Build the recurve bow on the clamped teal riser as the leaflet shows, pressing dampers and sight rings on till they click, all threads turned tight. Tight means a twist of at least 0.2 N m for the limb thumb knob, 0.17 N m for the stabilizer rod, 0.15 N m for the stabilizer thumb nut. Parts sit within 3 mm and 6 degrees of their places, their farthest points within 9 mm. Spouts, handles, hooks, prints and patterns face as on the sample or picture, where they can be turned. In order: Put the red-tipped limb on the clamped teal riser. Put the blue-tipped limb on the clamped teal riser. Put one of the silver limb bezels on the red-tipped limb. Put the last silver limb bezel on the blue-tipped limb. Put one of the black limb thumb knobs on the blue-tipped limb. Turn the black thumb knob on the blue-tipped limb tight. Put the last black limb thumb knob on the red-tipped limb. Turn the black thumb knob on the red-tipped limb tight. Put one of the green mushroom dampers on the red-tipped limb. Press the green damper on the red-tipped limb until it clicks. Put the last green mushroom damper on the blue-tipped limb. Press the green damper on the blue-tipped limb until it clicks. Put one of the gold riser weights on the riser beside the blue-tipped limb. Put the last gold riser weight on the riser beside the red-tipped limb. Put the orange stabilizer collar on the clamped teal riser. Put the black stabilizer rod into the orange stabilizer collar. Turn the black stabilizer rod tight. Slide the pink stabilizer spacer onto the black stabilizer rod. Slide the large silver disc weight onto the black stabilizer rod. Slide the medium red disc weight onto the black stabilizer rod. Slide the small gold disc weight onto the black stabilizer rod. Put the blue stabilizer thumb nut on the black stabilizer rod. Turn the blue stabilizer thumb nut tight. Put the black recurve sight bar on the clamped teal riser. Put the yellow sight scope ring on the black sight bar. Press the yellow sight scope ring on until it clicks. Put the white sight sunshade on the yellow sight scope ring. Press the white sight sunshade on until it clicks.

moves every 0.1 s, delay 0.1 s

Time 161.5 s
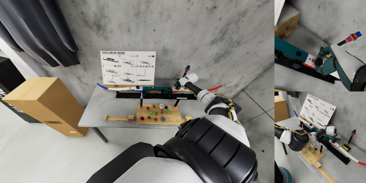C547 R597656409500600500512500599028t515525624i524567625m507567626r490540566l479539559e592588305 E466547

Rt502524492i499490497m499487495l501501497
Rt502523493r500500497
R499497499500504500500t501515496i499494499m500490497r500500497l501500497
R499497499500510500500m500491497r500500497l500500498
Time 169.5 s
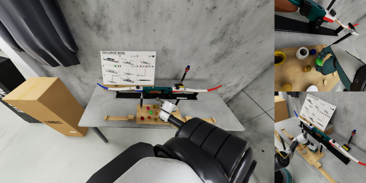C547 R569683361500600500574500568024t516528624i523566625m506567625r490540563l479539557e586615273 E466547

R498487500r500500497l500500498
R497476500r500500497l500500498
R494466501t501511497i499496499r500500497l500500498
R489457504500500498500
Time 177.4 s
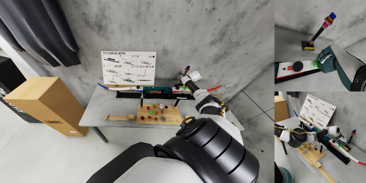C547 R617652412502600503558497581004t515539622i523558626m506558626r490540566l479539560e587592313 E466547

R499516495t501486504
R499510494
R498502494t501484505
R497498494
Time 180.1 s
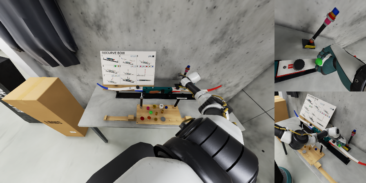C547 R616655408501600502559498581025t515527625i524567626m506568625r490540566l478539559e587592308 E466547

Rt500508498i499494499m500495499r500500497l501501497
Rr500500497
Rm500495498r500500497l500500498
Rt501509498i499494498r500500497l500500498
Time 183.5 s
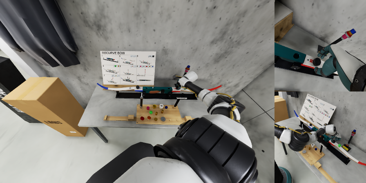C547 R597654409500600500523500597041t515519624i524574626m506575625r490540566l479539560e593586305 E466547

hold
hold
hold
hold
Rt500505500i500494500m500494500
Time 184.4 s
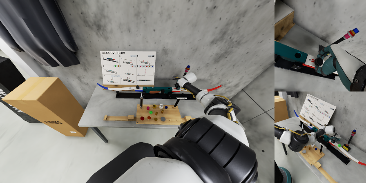C547 R597656409500600500522500597030t515524624i524568626m506569626r490540566l479539560e591590305 E466547

Rt500502500i499498500m500499500
Rt500506498i499495498m500496499r500500499l500500499
Rt501515496i498491497m500491497r500500497l500500497
Rt502522493i498486496m500488496l501500497
Rt502521493r500500497
R499497498500501500500t501514496i499491498m500493498r500500497l501501498
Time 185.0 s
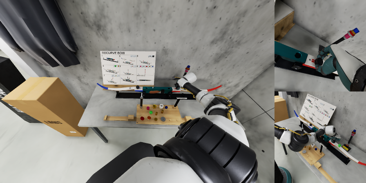C547 R597656409500600500523500597024t515528624i524566625m506567625r490540563l479539557e591590305 E466547

R499497498500507500500r500500497l501501498
R499498498500514500500r500500497l500500498
R499498498500521500500r500500497l500500498
R499498498500525500500t503516495i498490497m499491497l500500498
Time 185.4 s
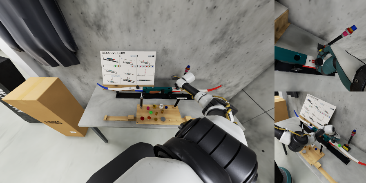C547 R597656409500600500535500594024t513528624i524566626m507568625r490540560l479540554e590591305 E466547

R500498498500528500500t506518494i498489496m499489495r500501498l500501498
R500498497500529499500t508521493i498489496m499487495l500501498
R501498497499529499500t510521493r500501499
R501497497499529500500t512520494r499501499l500501499
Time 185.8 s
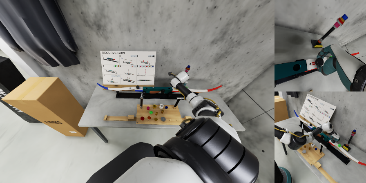C547 R597656409500600501568500574022t508530623i525563625m507569625r491541557l479541552e583598307 E466547

R501497496499525500500t515520494
R501497496499520499500
R502497495499512499500t514520493m498484494r500501499
Rt508518494i497493498
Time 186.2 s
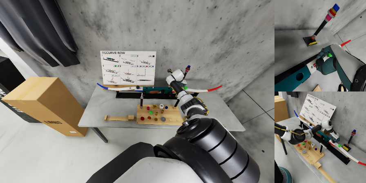C547 R596656409499600500587501549017t519534623i525561624m507570626r490542556l478542551e570602314 E466547

Rt501514495m499483493r500502499
Rt496510496i498494498m499483493
Rt496510497
Rt498505498i499497499m499491497r500499500
Rt501500500i500501500m501500500r500499500
Rt501498500i500502500m500502500
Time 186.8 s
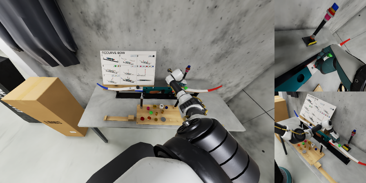C547 R596656409499600500587500548015t522535622i524560624m506570625r490543556l478542551e570602313 E466547

Rt500496500i500504500m500503500
Rt497490501i500509500m500506500r500499502l500499501
R503499495t494487502i499509500r500497503l501497503
Rt491486502i498508500m500500499r500499506l500499504
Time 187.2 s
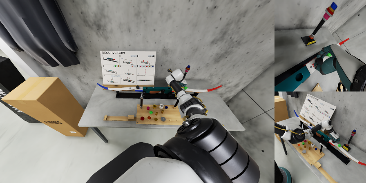C547 R597655409500600500588500548031t522528623i525570625m506576626r490542557l478541552e570602314 E466547

Rt495493501i499504500m500497499r500499504l500499503
R499496499t498499500i499500500m500497500r500500503
R499491499i500498500r500500502l500500503
R496483496r500500502
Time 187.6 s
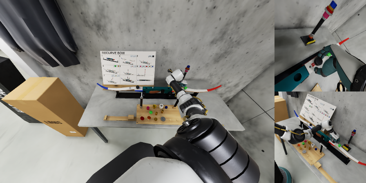C547 R597655408500600499588501548041t516519624i524575625m506575625r490540562l478539555e571602314 E466547

R491476492501498500500r500500502l500500503
R481475484501496500500r500500502l501500502
R469482475500493500500r500500502
R460492468499491500500l501500501
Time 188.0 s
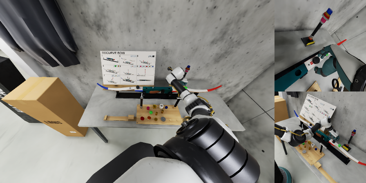C547 R593648406500600501587500550039t516520624i524574625m506574625r490540564l478539559e578600310 E466547

R456500465499490500500
R455506465499489500500
R456510467500490501500
R457513468500490501500
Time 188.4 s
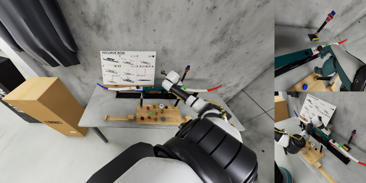C547 R577647393501600500579499561039t516520624i524574625m506574625r490540566l479539560e588598302 E466547

R458515468499490501500
R457516467499490500500
R458516468500490500500
R458516468500490500500
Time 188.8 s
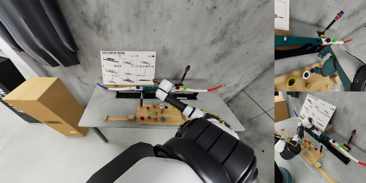C547 R559654380500600500570500572039t516520624i524574625m506574625r490540566l479539560e585608292 E466547

R458516469499490501500
R458517469499491501500
R459518469500491500500
R463519472500491500500
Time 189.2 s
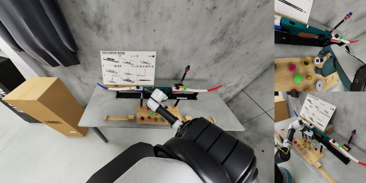C547 R543661367500600500559500581039t516520624i524574625m506574625r490540566l479539560e571624279 E466547

R470520477500493500500
R480519485500496500500
R490516493500498500500
R496510498
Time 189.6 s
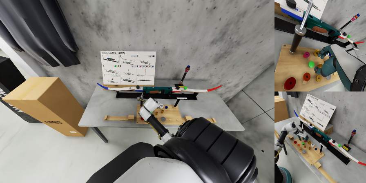C547 R531669358500600500551500586039t516520624i524574625m506574625r490540566l479539560e557632266 E466547

R499504500
hold
hold
hold
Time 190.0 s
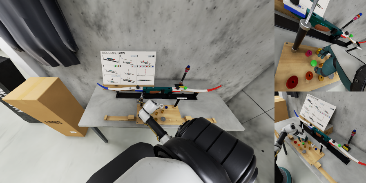C547 R530672357500600500550500586039t516520624i524574625m506574625r490540566l479539560e555632265 E466547

hold
hold
R500499501
hold
R499499501
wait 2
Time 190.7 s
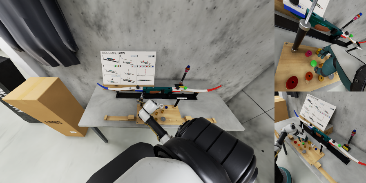C547 R530672358500600500550500586039t516520624i524574625m506574625r490540566l479539560e556632265 E466547

hold
R499502500
R499506500
R499513500
R499517500
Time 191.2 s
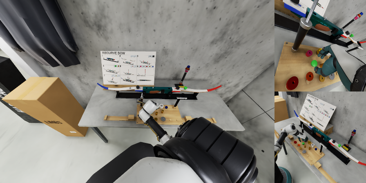C547 R530675358500600500550500586039t516520624i524574625m506574625r490540566l479539560e555632265 E466547

R499518500
R499516500
R499512499
R499508499
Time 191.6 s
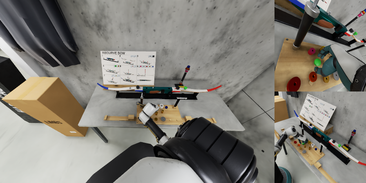C547 R530681358500600500550500586039t516520624i524574625m506574625r490540566l479539560e554633264 E466547

R499504500
hold
hold
Rt499505500i500495500m500494500
Rt499501500i500500501m500499500
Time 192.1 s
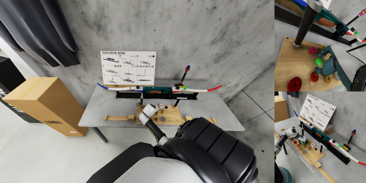C547 R530683358500600500550500586039t516520624i524574625m506574625r490540566l479539560e553633264 E466547

Rt500505499i500498500m500497499r500500499l500500499
Rt500504500i500495500m500495500r500500501l500499500
Rm500495500r500500501
Ri500495500m500496500
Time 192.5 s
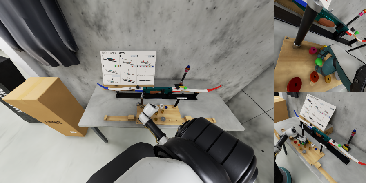C547 R530683358500600500550500586027t515526624i524567625m506568625r490540566l479539560e553633264 E466547

Rt500499500i500498500
Rt500503499r500500499l500501499
Rt501509498i499497499m500497499r500500497l500501498
Rt501511498i499495499m500496499l501500497
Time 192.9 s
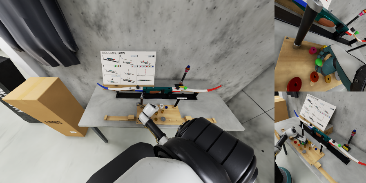C547 R530683358500600500550500586026t515526624i524566626m506566625r490540566l479539559e553633264 E466547

R499498499m500496498r500500497l501501497
R499493499t500510498i499494498m500494498r500500497
R499486501i499493498r500500497l500500498
R498475509r500500497l500500498
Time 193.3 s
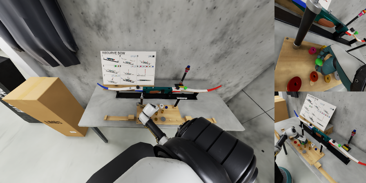C547 R530682358500600500550500586024t515527624i523565625m507566625r490540562l479540556e553633264 E466547

R497467518500499501500i500495499r500500497l500500498
R496464532
R494465543499499501500r500501498l500501498
R491466549
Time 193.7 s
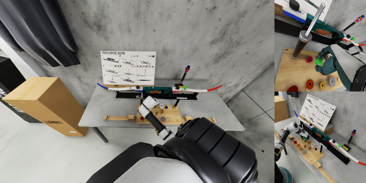C547 R529667370499600500549501587024t515527624i524565625m507566625r490540558l479540553e554631278 E466547

R487468549
R480469547t501511498r499501499l500501499
R474469544500499500500
R466471538
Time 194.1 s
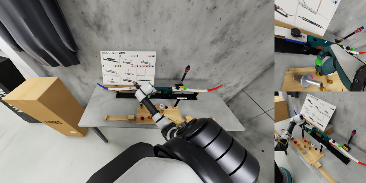C547 R523657387498600499549502587024t515527624i524565625m507566625r490541557l478542552e546628292 E466547

R459473533501500500500t501511497r500501499l500500499
R453477527502501499500
R449481524
R447489523502500499500
